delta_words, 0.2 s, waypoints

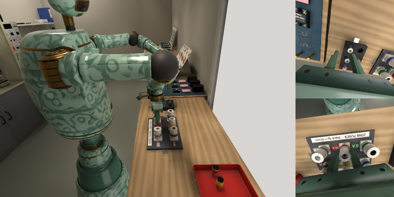R 19 487 701, 0 100 0, -9 0 100, 33. L 120 456 1001, 0 100 0, -3 0 -100, 38. Base. Camera 563, -3 46 89, 100 6 0

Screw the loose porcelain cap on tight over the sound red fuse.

R down 1 away 1 cw 16 close 10 L right 0 B500500500
